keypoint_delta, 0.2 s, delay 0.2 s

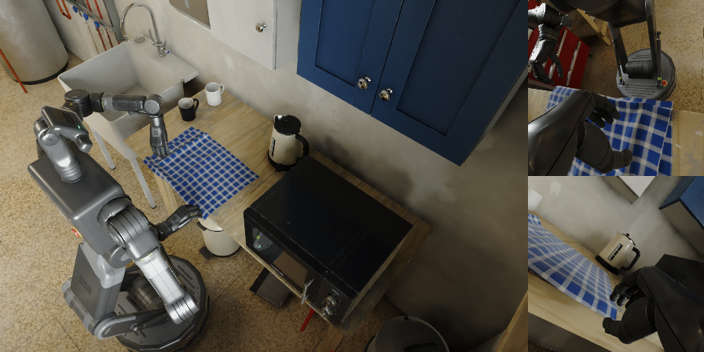R -297 1375 844, 46 76 45, 55 -64 53, 26, tips 15 26 124, 21 67 125, 4 67 125, -13 67 122, -27 70 109. L -470 1307 1159, 3 96 26, 1 -27 96, 50, tips 15 -14 124, 21 -80 126, 4 -80 126, -12 -80 121, -28 -81 109. Camera 2261, 0 80 61, 100 0 0

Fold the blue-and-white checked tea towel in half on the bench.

R500500500498503498503497503t500500500i500501500m500500500r500500500l500499499 L568495569454516463512498471t500500500i500500500m500500500r500500500l500500500
